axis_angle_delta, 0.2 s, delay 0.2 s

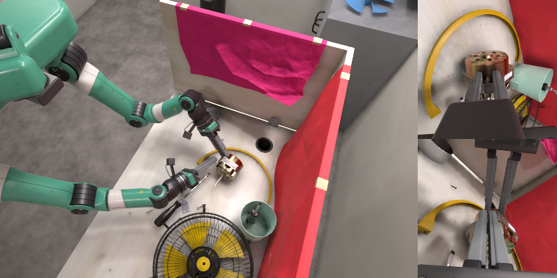R 486 208 831, 43 88 -20, 68 -17 71, 3. L 516 248 833, 66 -26 -70, 68 -18 71, 16. Base. Camera 641 -186 1714, -20 46 -86, 92 39 0

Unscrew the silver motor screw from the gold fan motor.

right position: 0.0 0.3 -0.1; gripper: 0.6
left position: 0.0 -0.1 -0.1
